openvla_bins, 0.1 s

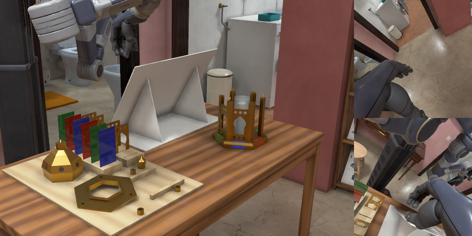R -158 -193 1284, -8 91 40, -68 -34 65, 14, tips 14 32 125, 24 61 126, 6 61 125, -10 40 66, -21 39 59. L -226 -315 2065, -1 94 33, -45 29 -85, 96, tips 15 12 123, 21 -106 124, 4 -106 125, -13 -107 122, -28 -104 102. Base. Camera 553, 1 -94 -33

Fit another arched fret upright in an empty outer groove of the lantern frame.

108 133 128 127 123 126 37 128 128 128 128 128 128 128 128 128 128 128 128 128 128 128 128 128 128 128 128 128 255 128 128 128 128 128 128 128 128 128 128 128 128 128 128 128 128 128 128
